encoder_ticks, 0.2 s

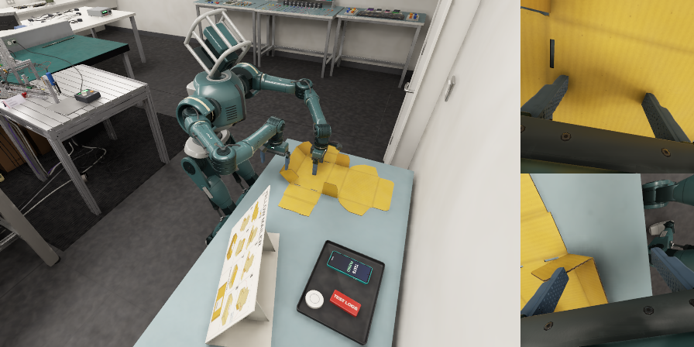R joints 87 37 -89 119 -92 91 -9, 372 -107 96, 0 0 -100, -100 0 0, 109. L joints 87 14 -103 70 -88 76 -124, 536 59 15, 1 0 -100, 0 -100 0, 97. Torso joints 336. Base. Camera 781 -1045 926, -35 67 -66, 89 45 -1
3041,2473,1040,3396,1002,3080,1949,109,3043,2211,871,2841,1050,2910,633,97,336,0,0,2048

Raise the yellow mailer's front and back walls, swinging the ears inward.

3037,2449,1040,3295,998,3077,1872,110,3029,2205,862,2830,1044,2901,627,98,335,0,0,2048
